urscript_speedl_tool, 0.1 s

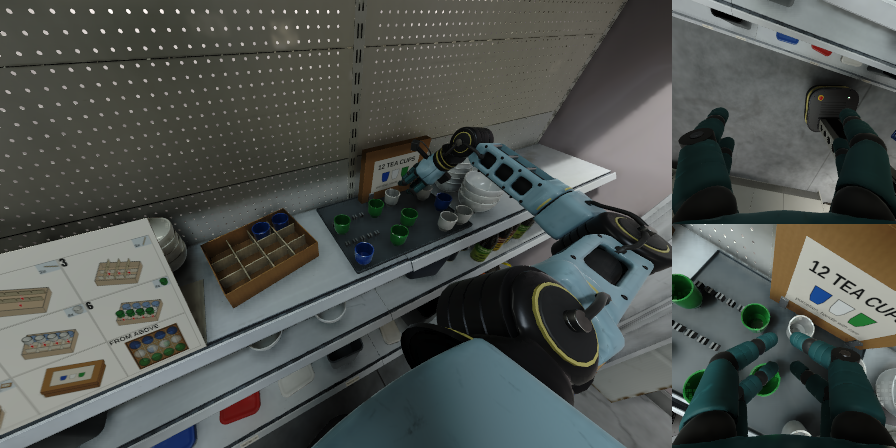R 226 394 602, -38 80 46, 58 -18 80, 12, tips 18 -14 131, 19 14 131, -19 14 131, -19 -14 131. L -521 419 -161, 0 100 0, 74 0 67, 112, tips 19 66 131, 19 -66 131, -19 -66 131, -19 66 131. Base. Head -42 43. Camera 543, 0 69 73, 100 0 0

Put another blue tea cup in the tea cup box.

speedl(in_tool([-0.139, 0.185, -0.040, -0.16, -0.05, 0.26]), a=5) # right
rq_move(228) # right
set_thumb([0.000, 0.000, 0.000]) # right
set_index([0.000, 0.000, 0.000]) # right
set_middle([0.000, 0.000, 0.000]) # right
set_ring([0.000, 0.000, 0.000]) # right
speedl(in_tool([0.000, 0.000, 0.000, 0.00, 0.00, 0.00]), a=5) # left
rq_move(0) # left
set_thumb([0.000, 0.000, 0.000]) # left
set_index([0.000, 0.000, 0.000]) # left
set_middle([0.000, 0.000, 0.000]) # left
set_ring([0.000, 0.000, 0.000]) # left
set_base([0.000, 0.000, 0.00])
set_head([0.00, 0.00])
